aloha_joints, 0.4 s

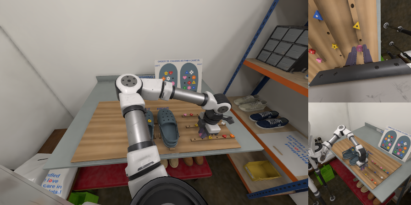R joints -43 108 94 122 76 79 -10, 624 -128 67, -1 1 -100, -92 -39 1, 19. Torso joints 651. Base. Camera 250 25 570, 71 23 -66, 31 -95 0
[-0.744, 1.880, 1.633, 2.132, 1.329, 1.372, -0.179, 0.17, 0.651, 0.000, 0.000, 0.000]

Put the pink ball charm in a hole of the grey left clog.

[-0.941, 1.881, 1.490, 2.091, 1.205, 1.589, 0.016, 0.00, 0.651, 0.000, 0.000, 0.000]
